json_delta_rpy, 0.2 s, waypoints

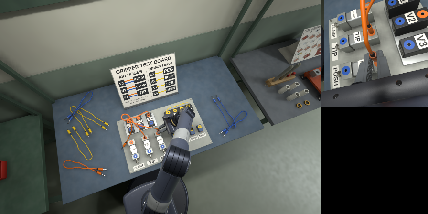R 436 -157 114, 0 71 -70, 100 -1 0, 12. Base. Camera 210 -50 1086, 35 -16 -92, -34 -94 3

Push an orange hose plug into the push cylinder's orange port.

{"arm": {"position": {"x": -1.9, "y": 0.7, "z": -8.0}, "rotation": {"roll": 0.0, "pitch": -0.1, "yaw": 0.0}, "grip": 0.00}, "base": {"forward": 0.0, "left": 0.9, "turn_left": 0.0}}
